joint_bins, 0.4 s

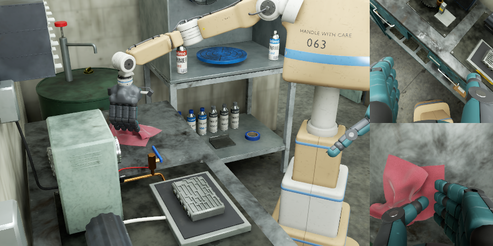R joints 0 69 64 71 -80 -35, 334 -740 81, 0 0 -100, 98 18 0, 11, tips 0 -20 180, 43 17 183, 14 17 183, -14 17 183, -43 17 183. L joints 27 11 114 20 -103 108, 594 176 248, 53 -21 -82, -6 -98 21, 156, tips 0 97 180, 43 -93 183, 14 -93 183, -14 -93 183, -43 -93 183. Torso joints 677. Camera 1656 127 837, -82 -38 -44, -41 91 -2

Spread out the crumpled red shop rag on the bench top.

133 118 119 119 131 124 19 128 128 128 128 128 128 128 128 128 128 128 128 128 128 128 128 128 128 128 128 128 255 128 128 128 128 128 128 128 128 128 128 128 128 128 128 128 128
